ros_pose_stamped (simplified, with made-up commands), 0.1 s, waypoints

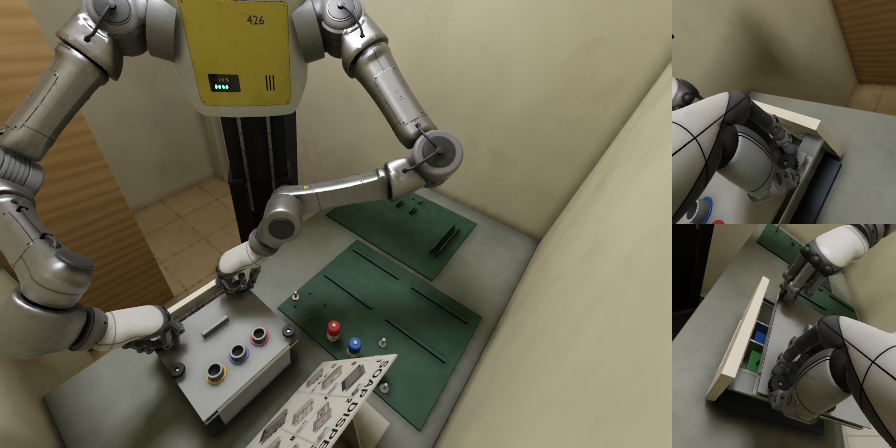R 569 -211 131, 0 -2 -100, -40 92 -2, 15, tips 16 36 134, 27 69 135, 6 67 134, -11 44 64. L 446 -48 130, 1 1 -100, -7 100 1, 15, tips 16 -33 134, 26 -64 135, 5 -66 135, -11 -45 63. Base. Camera 923 50 752, -72 18 -67, 19 98 6
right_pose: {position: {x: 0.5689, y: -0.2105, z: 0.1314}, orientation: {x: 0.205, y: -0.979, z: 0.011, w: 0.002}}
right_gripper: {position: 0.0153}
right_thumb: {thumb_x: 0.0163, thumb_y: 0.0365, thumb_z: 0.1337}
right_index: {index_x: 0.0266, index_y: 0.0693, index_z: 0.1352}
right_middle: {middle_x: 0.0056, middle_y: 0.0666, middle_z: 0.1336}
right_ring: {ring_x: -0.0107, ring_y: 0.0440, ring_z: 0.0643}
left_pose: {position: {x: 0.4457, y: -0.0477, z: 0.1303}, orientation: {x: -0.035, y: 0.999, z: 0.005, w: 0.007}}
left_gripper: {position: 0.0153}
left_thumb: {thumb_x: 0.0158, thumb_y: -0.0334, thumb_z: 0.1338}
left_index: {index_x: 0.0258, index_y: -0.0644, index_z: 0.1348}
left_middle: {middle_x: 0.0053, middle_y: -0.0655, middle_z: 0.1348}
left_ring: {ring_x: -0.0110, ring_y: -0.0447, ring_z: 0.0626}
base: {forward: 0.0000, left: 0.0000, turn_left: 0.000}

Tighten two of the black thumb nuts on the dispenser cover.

right_pose: {position: {x: 0.5666, y: -0.2117, z: 0.1324}, orientation: {x: -0.147, y: -0.989, z: 0.004, w: -0.001}}
right_gripper: {position: 0.0008}
right_thumb: {thumb_x: 0.0209, thumb_y: 0.0746, thumb_z: 0.1141}
right_index: {index_x: 0.0228, index_y: 0.0473, index_z: 0.1272}
right_middle: {middle_x: 0.0057, middle_y: 0.0521, middle_z: 0.1266}
right_ring: {ring_x: -0.0108, ring_y: 0.0457, ring_z: 0.0603}
left_pose: {position: {x: 0.4491, y: -0.0472, z: 0.1297}, orientation: {x: 0.307, y: 0.952, z: 0.006, w: 0.000}}
left_gripper: {position: 0.0004}
left_thumb: {thumb_x: 0.0189, thumb_y: -0.0718, thumb_z: 0.1156}
left_index: {index_x: 0.0220, index_y: -0.0467, index_z: 0.1274}
left_middle: {middle_x: 0.0053, middle_y: -0.0472, middle_z: 0.1259}
left_ring: {ring_x: -0.0110, ring_y: -0.0455, ring_z: 0.0606}
base: {forward: 0.0002, left: 0.0004, turn_left: 0.000}
